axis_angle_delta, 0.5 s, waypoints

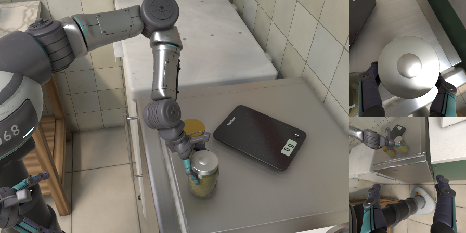R 246 -47 254, 20 71 -67, 73 -56 -38, 83, tips 0 -50 96, 8 49 97, -8 49 97. L 337 279 76, 52 15 -84, 28 -96 1, 63, tips 0 38 96, 8 -37 97, -8 -35 97. Camera 584 -201 738, -41 61 -68, 83 56 0

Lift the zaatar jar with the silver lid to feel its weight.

right position: 0.0 0.0 0.0
left position: 0.0 0.0 -0.6; rotation: 0.38 -0.37 -0.85 0.8; gripper: 4.8; thumb: 0.0 -3.2 -0.5; index: 0.0 2.6 -0.3; middle: 0.0 2.5 -0.3
